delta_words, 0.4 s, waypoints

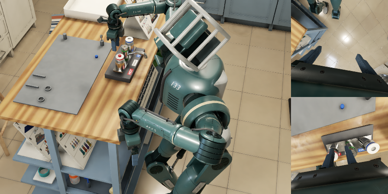R -152 1334 1686, 0 100 0, 30 0 95, 33. L -53 1228 944, 0 100 0, 25 0 -97, 110. Base. Camera 1485, 0 71 70, 100 0 0

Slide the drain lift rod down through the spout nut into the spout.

R left 65 down 20 away 132 tipaway 0 L right 0 B500500500
